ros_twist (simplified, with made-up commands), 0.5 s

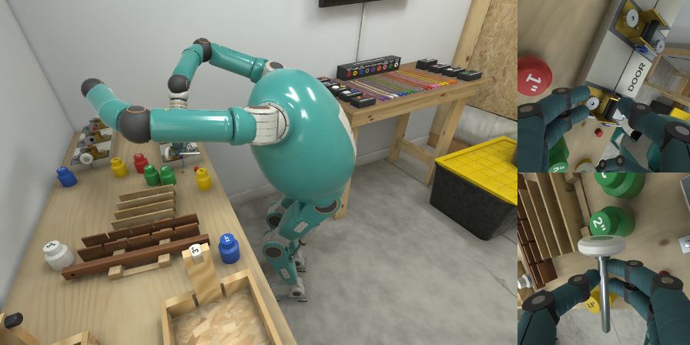R 390 169 976, 0 56 -83, 10 -83 -55, 5, tips 0 -11 145, 12 11 146, -12 11 147. L 541 84 1001, -29 -40 -87, -50 -71 49, 28, tips 0 23 145, 12 -22 146, -12 -23 147. Base. Camera -38 946 1443, 15 -80 -57, -99 -13 -7

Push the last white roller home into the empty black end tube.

right_twist: {linear: {x: -0.008, y: 0.002, z: -0.016}, angular: {x: -0.34, y: -0.56, z: 1.03}}
right_gripper: {position: 0.000}
right_thumb: {thumb_x: 0.000, thumb_y: 0.000, thumb_z: 0.000}
right_index: {index_x: 0.000, index_y: 0.000, index_z: 0.000}
right_middle: {middle_x: 0.000, middle_y: 0.000, middle_z: 0.000}
left_twist: {linear: {x: 0.000, y: 0.000, z: 0.000}, angular: {x: 0.00, y: 0.00, z: 0.00}}
left_gripper: {position: 0.029}
left_thumb: {thumb_x: 0.000, thumb_y: 0.000, thumb_z: 0.000}
left_index: {index_x: 0.000, index_y: 0.000, index_z: 0.000}
left_middle: {middle_x: 0.000, middle_y: 0.000, middle_z: 0.000}
cmd_vel: {linear: {x: 0.000, y: 0.000}, angular: {z: 0.000}}
